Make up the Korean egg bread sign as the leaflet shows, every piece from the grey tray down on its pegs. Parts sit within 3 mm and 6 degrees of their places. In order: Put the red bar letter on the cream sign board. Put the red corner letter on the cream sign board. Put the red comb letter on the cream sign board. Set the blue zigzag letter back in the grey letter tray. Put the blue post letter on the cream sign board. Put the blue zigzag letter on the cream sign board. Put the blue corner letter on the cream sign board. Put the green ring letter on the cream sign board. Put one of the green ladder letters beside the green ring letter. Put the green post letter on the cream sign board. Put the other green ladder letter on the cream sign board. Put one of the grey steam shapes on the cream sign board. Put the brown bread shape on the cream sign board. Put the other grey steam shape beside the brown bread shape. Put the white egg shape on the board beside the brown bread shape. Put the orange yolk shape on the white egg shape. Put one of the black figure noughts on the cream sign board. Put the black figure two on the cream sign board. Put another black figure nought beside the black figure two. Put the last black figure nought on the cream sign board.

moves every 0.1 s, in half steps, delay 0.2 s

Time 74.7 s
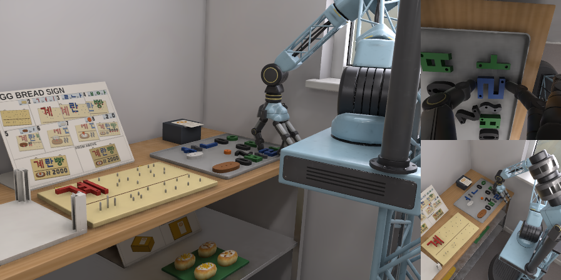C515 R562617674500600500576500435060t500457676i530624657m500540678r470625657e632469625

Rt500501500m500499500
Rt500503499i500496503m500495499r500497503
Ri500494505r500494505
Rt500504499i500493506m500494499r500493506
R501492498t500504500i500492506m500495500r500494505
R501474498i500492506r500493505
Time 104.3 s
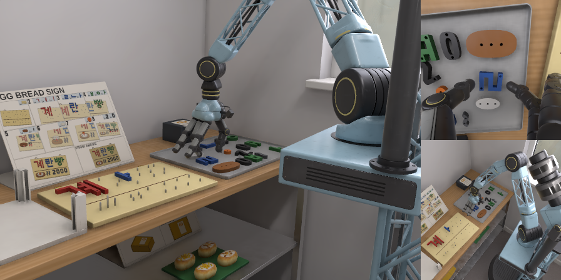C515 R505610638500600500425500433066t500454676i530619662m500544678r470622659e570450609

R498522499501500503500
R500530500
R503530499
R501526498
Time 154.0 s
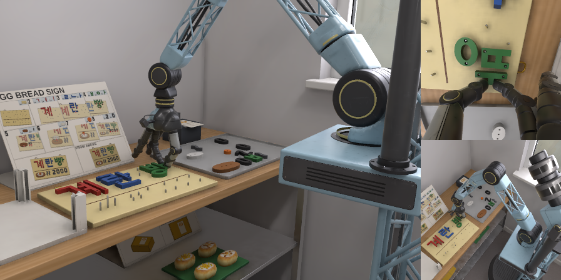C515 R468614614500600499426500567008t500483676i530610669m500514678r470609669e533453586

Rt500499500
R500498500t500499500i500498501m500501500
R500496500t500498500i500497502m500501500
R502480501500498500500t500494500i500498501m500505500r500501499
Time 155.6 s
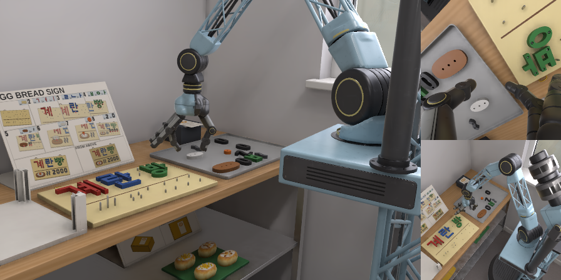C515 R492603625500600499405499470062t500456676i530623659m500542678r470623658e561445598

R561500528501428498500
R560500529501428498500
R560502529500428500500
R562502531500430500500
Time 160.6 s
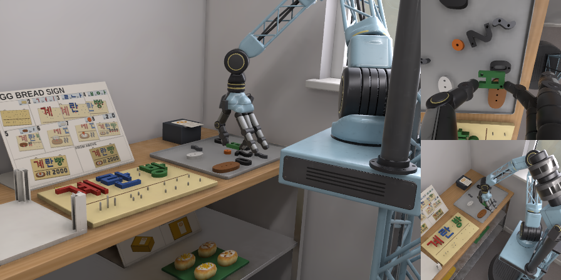C515 R519603636501600500575500434052t500462676i530610669m500538678r470610669e602455618

R380500431
R380500431500502500500
R380500431
R380500431
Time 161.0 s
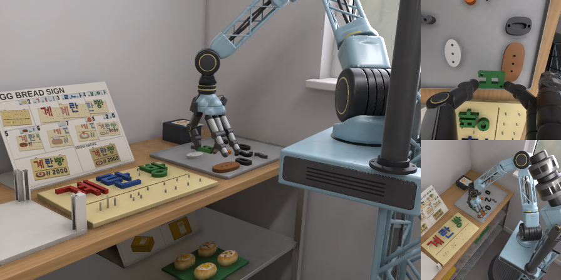C515 R495603622501600500574499433052t500462676i530610669m500538678r470610669e581457619

R380500431501502503500
R380500431e403528489
R384502432e406534488
R391506436e410536486
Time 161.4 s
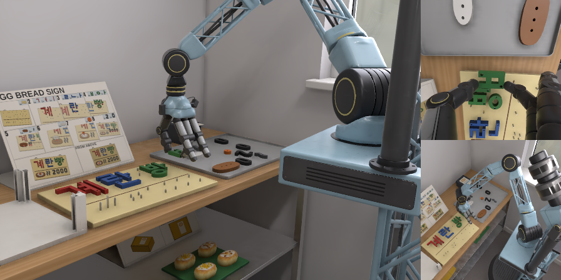C515 R471603608501600501573500432052t500462676i530610669m500538678r470610669e561462617

R406510447502502501500e417534483
R422516455e430532485
R447524468e445530491
R471530482e466522496
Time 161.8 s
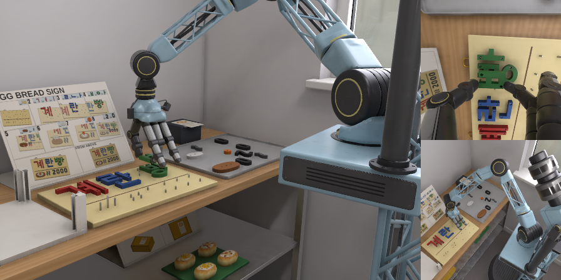C515 R452605597501600501572500431052t500462676i530610669m500538678r470610669e544470615

R489526495
hold
hold
R501498498
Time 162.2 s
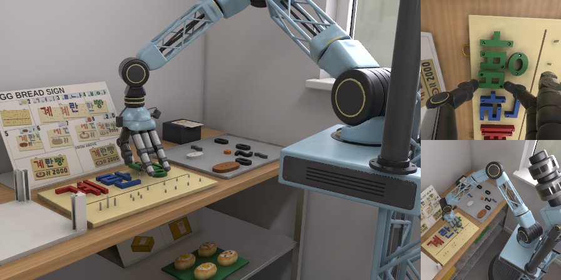C515 R447610595501600501572500431052t500462676i530610669m500538678r470610669e539473614

hold
hold
R499502497
R499506494501500498500
R499510494
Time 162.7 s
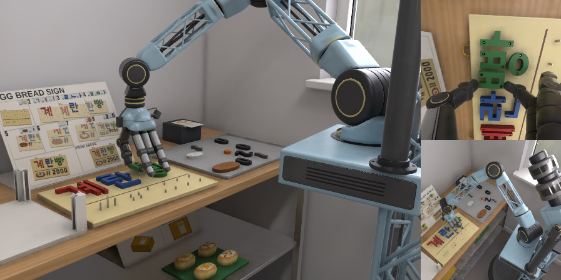C515 R448610595500600501572501431052t500462676i530610669m500538678r470610669e539473614

R500512497501500498500
R500512500
R500512500
R500510500
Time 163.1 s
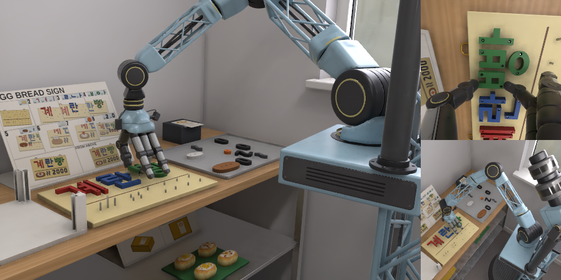C515 R447612594502600502572500431052t500462676i530610669m500537678r470610669e537474614

R502508501
R502506501
hold
R500502500
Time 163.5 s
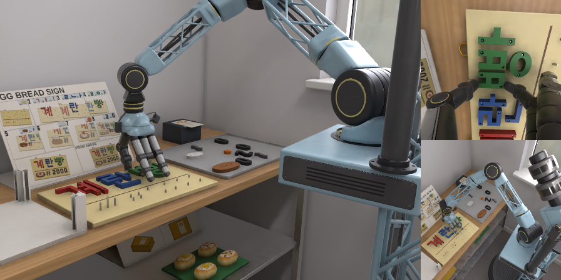C515 R447614594502600502572500431052t500462676i530610669m500537678r470610669e536475614

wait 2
Rt500502500i500503498m500497500r500503498
R500500500t500501500i500501500m500499500r500501500
Rt500499500m500501500
Rt500499500m500501500
Rt500498500i500499501m500501500r500499501
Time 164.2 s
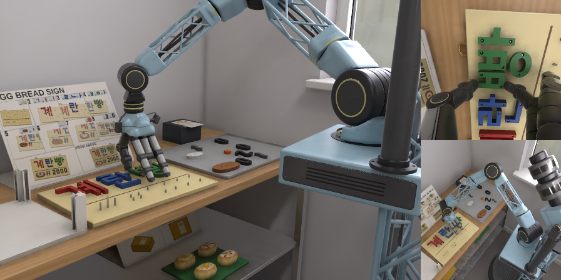C515 R447614594502600502572500431053t500461676i530610669m500538678r470610669e536475614

R500498500i500500501m500502500r500500501
R500490500t500495500m500505500
R500480500t500496500
R500470500t500496500i500508494m500502500r500508494
R500468500i500511492r500507495
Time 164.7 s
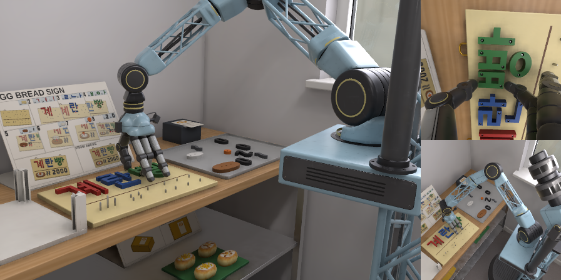C515 R447613594502600502572500431059t500458676i530607671m500541678r470607671e537474613

R500478500i500509493r500514490
Ri500513490r500511492
hold
Rr500505496
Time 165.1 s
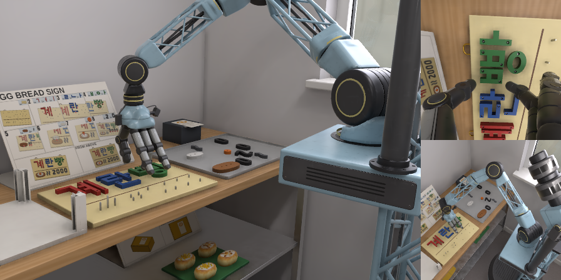C515 R447608594501600502572500431063t500456676i530612668m500542678r470613667e539471613

Rr500506494
R502492501t500504500i500504496m500497500
R507476505500502500500t500507500m500493500r500504496
R527470514500508500500t500510500i500503497m500490500
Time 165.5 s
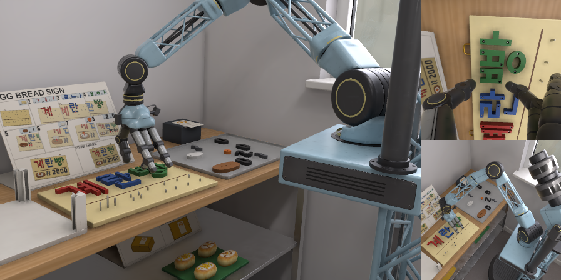C515 R447608594502600502572500431063t500456676i530621660m500542678r470621661e539471613

R554478530500514500500t500512500m500489500
R585492549500522500500t500513500m500488500
R603498562500528500500t500513499m500488500e583462514
R615498565500530500500t500502500m500499500
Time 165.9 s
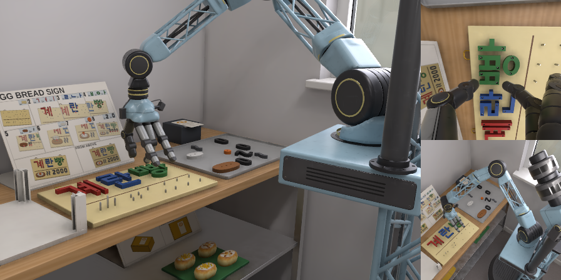C515 R454603598501600502568501426042t500466676i530621661m500531678r470620661e547465612

R617498567498530499500t500504499i500501499m500495499r500502498
R619498568498530499500t500502500i500504496m500498500r500504496
R617500567500530500500t500505500m500496500r500505496
R617500569500530500500t500501500m500501500
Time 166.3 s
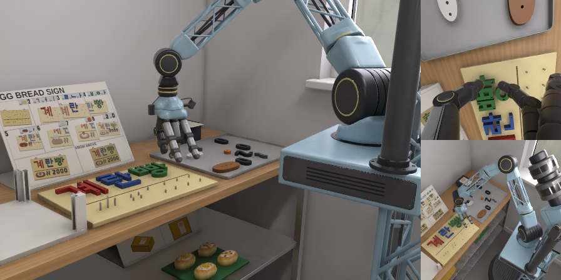C515 R477603611501600502551501414027t500473676i530620661m500524678r470619662e565457613

R618500568500532500500t500503499i500503497m500495499r500503497
R619500568498532499500t500501500i500505496m500499500r500503497
R618500568500530500500t500501500e583482497
R619500568500530500500t500503499i500502498m500497499r500502499e583486497
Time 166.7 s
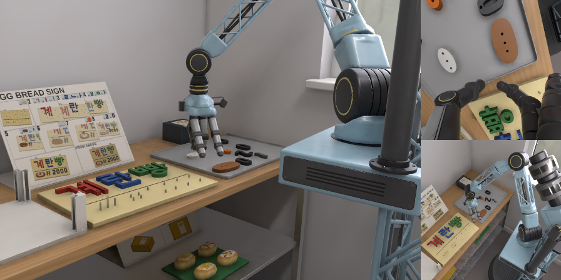C515 R501603624501600501531501405021t500477675i530619662m500521677r470621660e582450611

R617498569500530500500t500500501i500504497m500500501r500504496e577486490
R617498567498530499500t500501500i500503497m500498500
R617500567500530500500t500502499i500501499m500497499r500498502
R615502566500530500500t500500501i500504496m500500501r500502498
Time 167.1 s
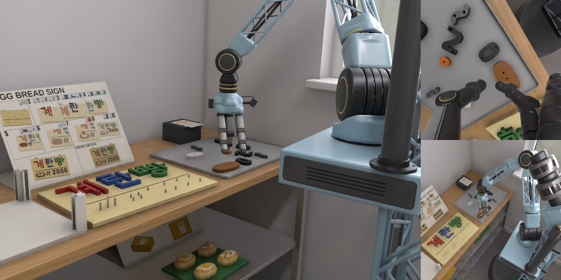C515 R524603638501600501510501401018t500478676i530621661m500520678r470622659e598447610

R608504563500528500500t500500501m500501501
R592510554500526500500t500499501i500505496m500502501
R577518544500520500500i500503497r500505496
R553524529500514500500i500504496r500505496
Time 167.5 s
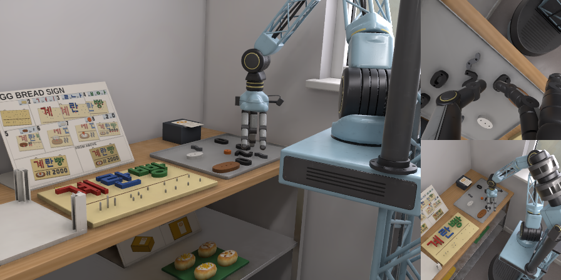C515 R547603651500600500490500401018t500478676i530621661m500520678r470621660e610447608

R530528516i500502498
R510524507
R502514501501500498500
hold
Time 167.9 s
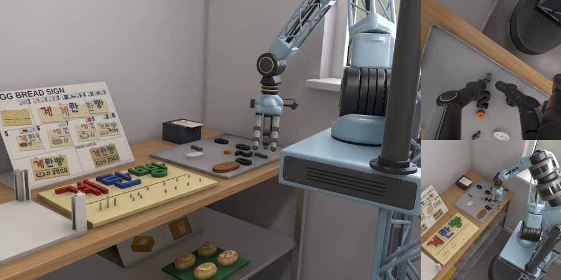C515 R556608656500600499482499402019t500478676i530625657m500520678r470624657e613450611

hold
hold
R499510502
R498522503
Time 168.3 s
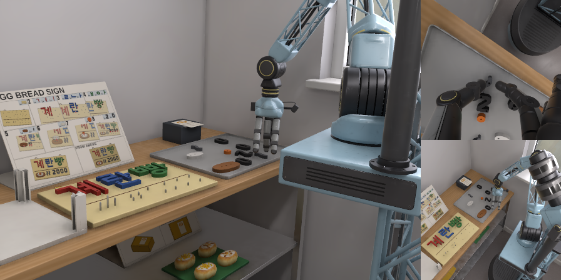C515 R556609656500600500481500402019t500478676i530625657m500520678r470625657e613450611

R498532503
R499534502
R500528500
R500520500500500500500
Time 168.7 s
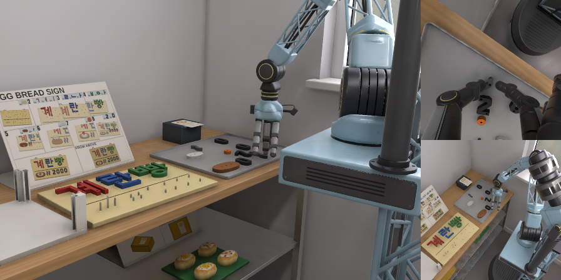C515 R556614657500600500482500402019t500478676i530625657m500520678r470625657e611453615

R500510500
hold
hold
Rt500503500m500496500
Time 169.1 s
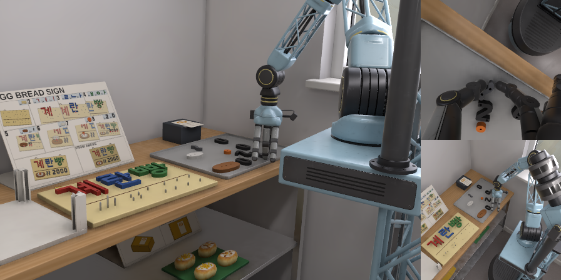C515 R556617657500600500481500402018t500478676i530625657m500520678r470625657e610454616

Rt500505500m500495500
Rm500495500
Rt500505500m500495500
Rt500505500m500495500
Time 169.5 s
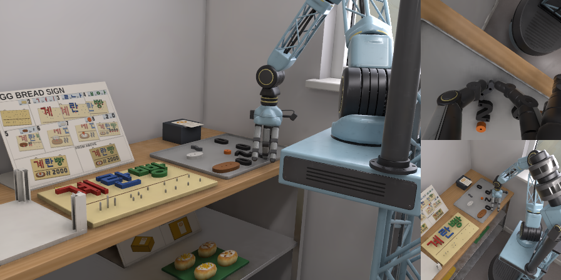C515 R556617657500600500481500402012t500481676i530625657m500516678r470625657e610454616

Rt500501500m500499500
Rt500503499i500497503m500495498r500498502
Ri500493506r500495504
Rt500504499i500493506m500494498r500494505
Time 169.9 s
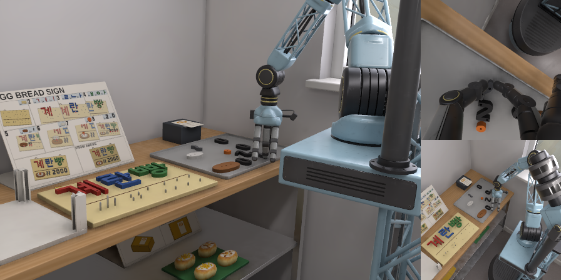C515 R556617657500600500481500402009t500482676i530625657m500514678r470625657e610454616

Rr500494505
R501496496i500495504r500492506
R501478496497500501500i500495504
R492454490
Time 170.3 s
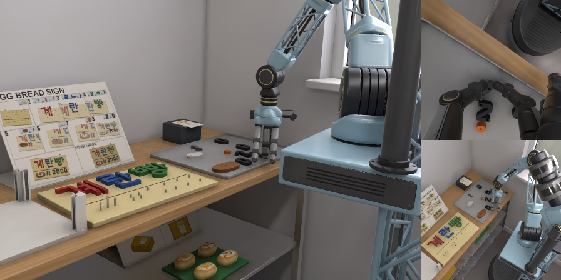C515 R556617657500600500481500402008t500482676i530618663m500514678r470617663e610454616

R478434475r500496503e511464459
R455438449
R434456423
R418478404500502500500
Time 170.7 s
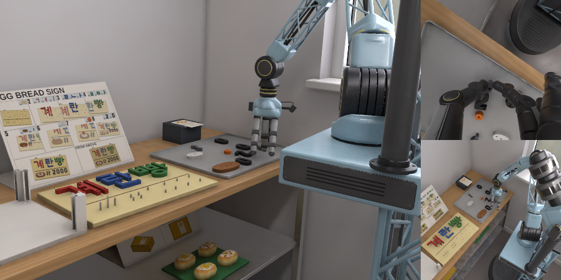C515 R552606652500600500481500402008t500482676i530614666m500514678r470611668e611447609

R411492397
R411498394
R412500395
R412500395497502500500
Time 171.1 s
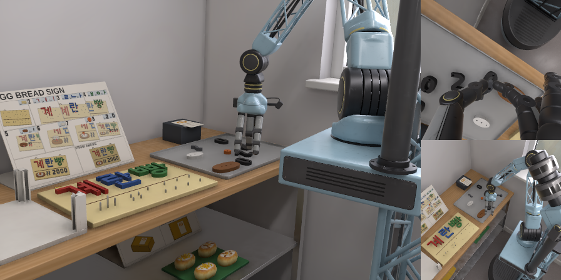C515 R535603632500600500480500402008t500482676i530614666m500514678r470610668e597441602

R412500395
R412500395e428496481
R411500394500500500500e426500480
R409500396
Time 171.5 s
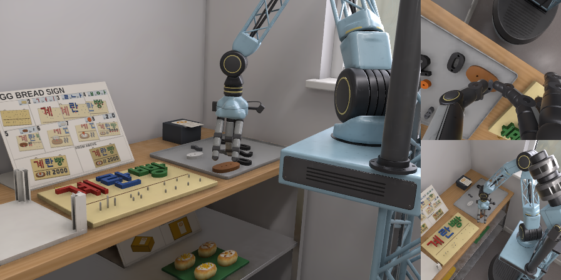C515 R518603611501600500479500402008t500482676i530614666m500514678r470610668e582439597

R411500397
R412500395499502502500
R412500395
R412500395
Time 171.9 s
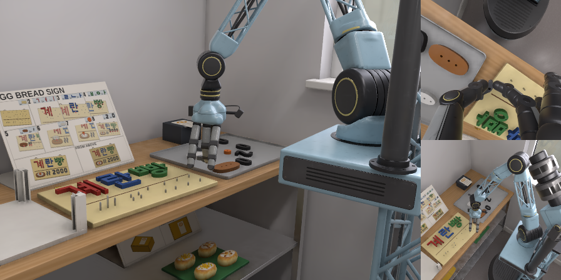C515 R500603590501600500479500402008t500482676i530614666m500514678r470610668e566439591

R412500395498500499500
R412498395
R412500395500502500500
R415500397499502502500
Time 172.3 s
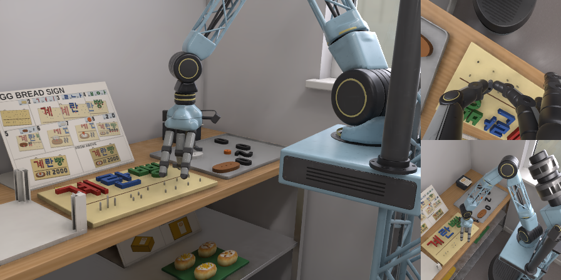C515 R482603569502600500478500402008t500482676i530614666m500514678r470610668e550442585

R421504404e431528474
R432510419e436530480
R444518434
R460524453
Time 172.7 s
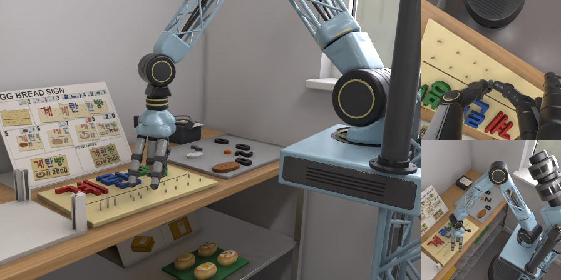C515 R466604550502600500477500403008t500482676i530614666m500514678r470610668e535447579

R478528472
R491522492
R500512497
hold
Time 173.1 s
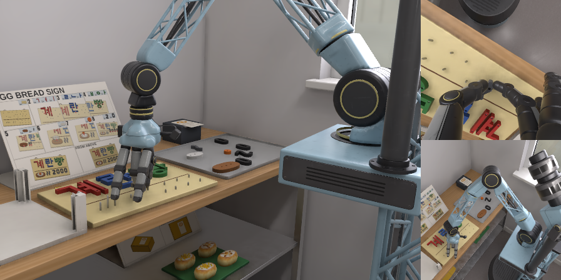C515 R460609543502600500477500403008t500482676i530614666m500514678r470610668e527452576

hold
hold
R503502502502502501500
R509506501502504504500
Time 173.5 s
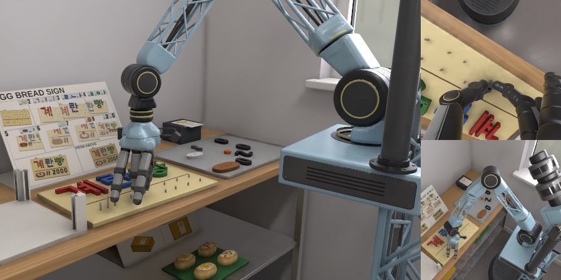C515 R460609543501600499477500403008t500482676i530614666m500514678r470610668e527452576

R509510501
R506510499501502503500
R502512501
R502512501
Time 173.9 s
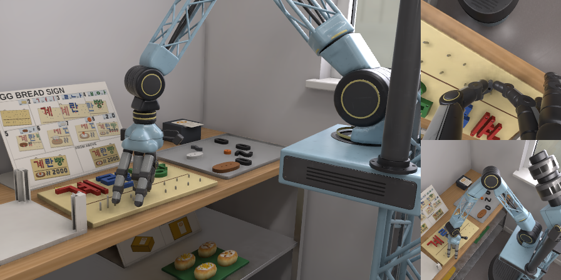C515 R461611543499600500475500403008t500482676i530614666m500514678r470610668e527451575

R502512501
R500512500
hold
hold
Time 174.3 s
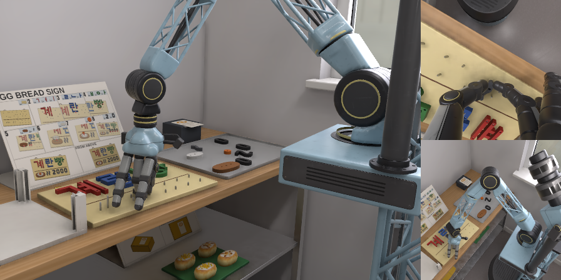C515 R462614544499600500475500403008t500483676i530614666m500514678r470610668e525452575

hold
R500500500m500497499
R500498500t500501500m500499500
Rt500499500m500501500
hold
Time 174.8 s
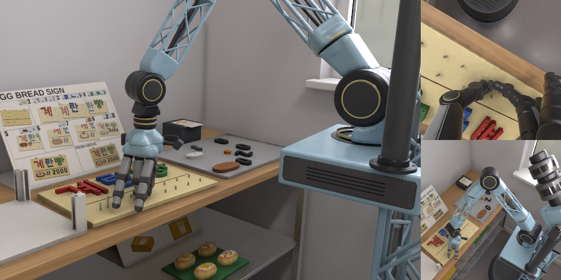C515 R462614544499600501475500403008t500483676i530614666m500514678r470610668e525452574

Rt500499500m500501500
R500496500t500499500
R502480501t500497500m500503500
R505462506500498500500t500494500i500504497m500507500r500505497
